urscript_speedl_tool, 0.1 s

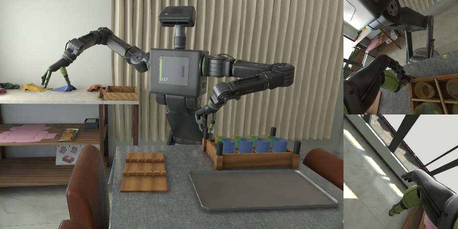R -569 212 1394, 0 100 0, -87 0 -49, 96, tips 15 -12 123, 21 106 124, 4 106 125, -13 107 122, -28 104 102. L 175 367 1227, -1 100 0, 48 0 -88, 14, tips 17 -30 124, 22 -59 125, 5 -59 124, -11 -43 56, -22 -42 51. Base. Camera 1219, 1 24 97, 100 -4 0

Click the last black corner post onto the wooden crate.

speedl(in_tool([0.004, 0.001, 0.000, 0.00, 0.00, 0.00]), a=5) # right
rq_move(0) # right
set_thumb([0.000, 0.000, 0.000]) # right
set_index([0.000, 0.000, 0.000]) # right
set_middle([0.000, 0.000, 0.000]) # right
set_ring([0.000, 0.000, 0.000]) # right
set_little([0.000, 0.000, 0.000]) # right
speedl(in_tool([-0.001, 0.005, -0.024, 0.00, 0.00, 0.00]), a=5) # left
rq_move(255) # left
set_thumb([0.000, 0.000, 0.000]) # left
set_index([0.000, 0.000, 0.000]) # left
set_middle([0.000, 0.000, 0.000]) # left
set_ring([0.000, 0.000, 0.000]) # left
set_little([0.000, 0.000, 0.000]) # left
set_base([0.000, 0.000, 0.00])
